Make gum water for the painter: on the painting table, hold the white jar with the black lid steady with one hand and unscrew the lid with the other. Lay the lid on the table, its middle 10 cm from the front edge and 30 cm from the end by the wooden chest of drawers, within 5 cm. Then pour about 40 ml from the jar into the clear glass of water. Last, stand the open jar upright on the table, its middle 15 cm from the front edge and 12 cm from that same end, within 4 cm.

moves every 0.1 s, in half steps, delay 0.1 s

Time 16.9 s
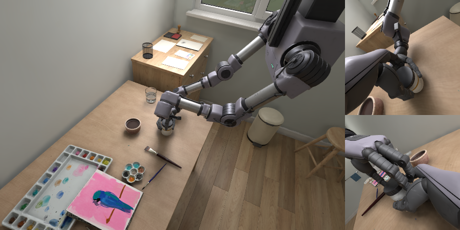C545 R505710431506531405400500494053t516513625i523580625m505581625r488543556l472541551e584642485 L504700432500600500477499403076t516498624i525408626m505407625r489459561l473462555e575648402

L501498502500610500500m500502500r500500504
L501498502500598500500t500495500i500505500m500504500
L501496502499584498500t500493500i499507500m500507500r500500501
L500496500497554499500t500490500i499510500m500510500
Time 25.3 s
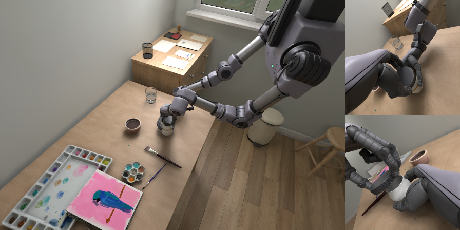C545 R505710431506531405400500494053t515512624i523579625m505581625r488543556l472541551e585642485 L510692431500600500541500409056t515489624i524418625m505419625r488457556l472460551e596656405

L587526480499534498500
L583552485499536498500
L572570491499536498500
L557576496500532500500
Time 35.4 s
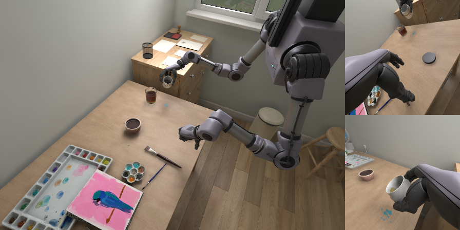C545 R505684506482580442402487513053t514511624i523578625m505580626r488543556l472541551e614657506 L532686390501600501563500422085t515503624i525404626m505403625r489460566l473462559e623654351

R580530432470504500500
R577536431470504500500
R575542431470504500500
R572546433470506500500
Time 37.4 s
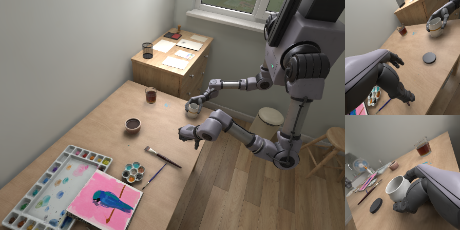C545 R547710470475533409404500527057t514509624i523579626m505581626r488543556l472541551e654660492 L532686390500600501563500422085t515503624i525404626m505403625r489460566l473462559e622654352

Rt500500499i500501500
Rt500497500i500504500m500504500
Rt500494500i501508500m500508500r500498504l500498504
Rt501493500i501510500m500510499r500497506l501497505
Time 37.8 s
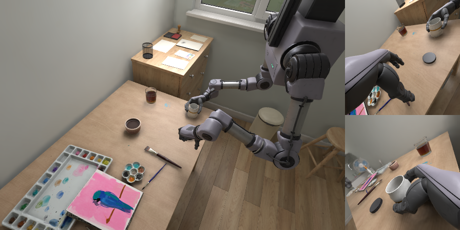C545 R547710470475533409404500527060t514508624i524581626m505583626r488543556l472541551e654660492 L532686390500600501563500422085t515503624i525404626m505403625r489460566l473462559e622654352

Rt501496500r500497507l501498505
Rt501499501i500503500m500502500r500499506l500499505
Rt500501500m500499500
R501500508t500498500i500503500m500502500l500500503
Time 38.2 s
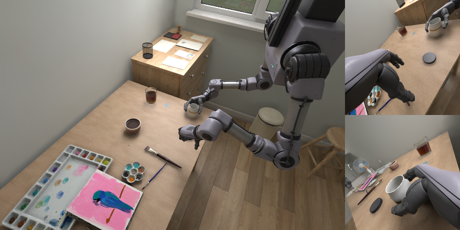C545 R547710470475533409404500527075t515502624i525591626m505593625r489540563l473538557e654660492 L532686390500600501563500422085t515503624i525404626m505403625r489460566l473462559e622654352

R506496524t500494500i501507500m500506500r500500501
R514490544t500490500i501510500m500510500
R519482561t500490499i501509499m500511500r500500501
R521468569i501506499m500507500
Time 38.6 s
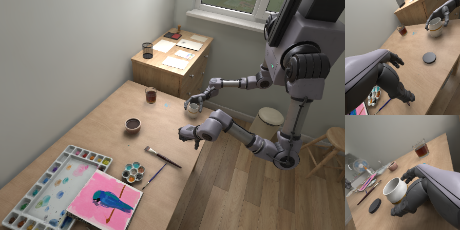C545 R548709475475533409404500527086t515496624i525598626m505597625r489540565l473538559e656659497 L532686390500600501563500422085t515503624i525404626m505403625r489460566l473462559e622654352

R520446572
R520438563
R517444549
R510460533
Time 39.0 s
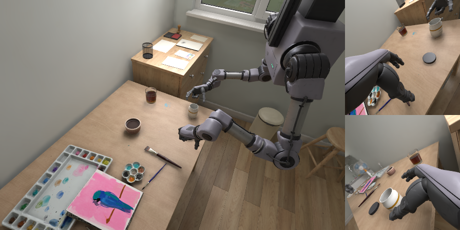C545 R552699490475533409404500527096t514490623i526604625m505604625r489540566l473538559e663656513 L532686390500600501563500422085t515503624i525404626m505403625r489460566l473462559e622654351

R504480514
hold
hold
hold
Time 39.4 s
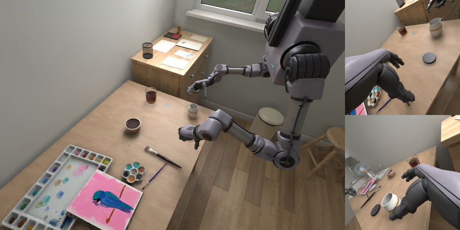C545 R554694494475533409404500527096t514490623i526604625m505604625r489540566l473538559e666653519 L532686390500600501563500422085t515503624i525404626m505403625r489460566l473462559e622654352

hold
hold
hold
hold
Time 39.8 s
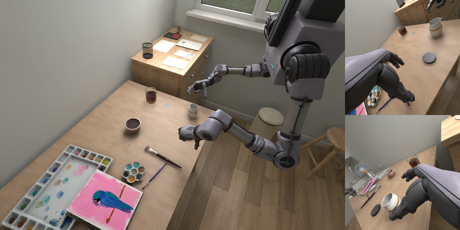C545 R554694494475533409404500527096t514490623i526604625m505604625r489540566l473538559e666653518 L532686390500600501563500422085t515503624i525404626m505403625r489460566l473462559e622654352

hold
hold
hold
hold
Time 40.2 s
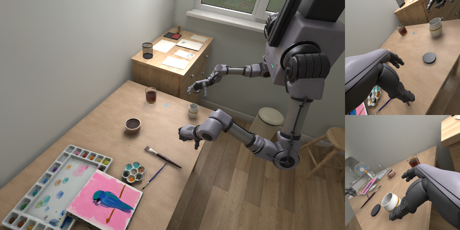C545 R554694494475533409404500527096t514490623i526604625m505604625r489540566l473538559e666653518 L532686390500600501563500422085t515503624i525404626m505403625r489460566l473462559e622654352

hold
hold
hold
hold
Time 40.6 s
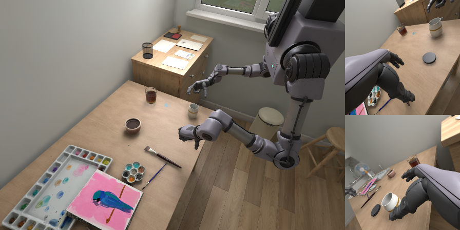C545 R554694494475533409404500527096t514490623i526604625m505604625r489540566l473538559e666653518 L532686390500600501563500422085t515503624i525404626m505403625r489460566l473462559e622654352

hold
hold
hold
hold
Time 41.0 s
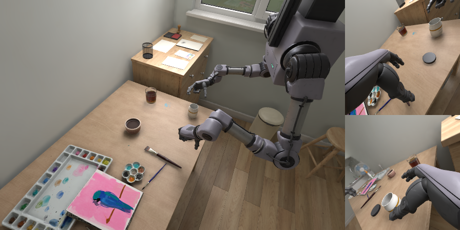C545 R554694494475533409404500527096t514490623i526604625m505604625r489540566l473538559e666653518 L532686390500600501563500422085t515503624i525404626m505403625r489460566l473462559e622654352

done
